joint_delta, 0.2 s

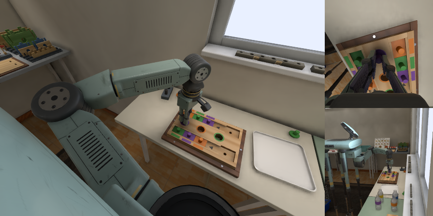R joints -87 103 79 124 73 91 65, 582 150 64, 0 0 -100, 97 -24 0, 14. Torso joints 585. Base. Camera 223 43 514, 58 37 -73, 54 -84 0

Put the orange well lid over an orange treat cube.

R500499501501501499500510 B500500500
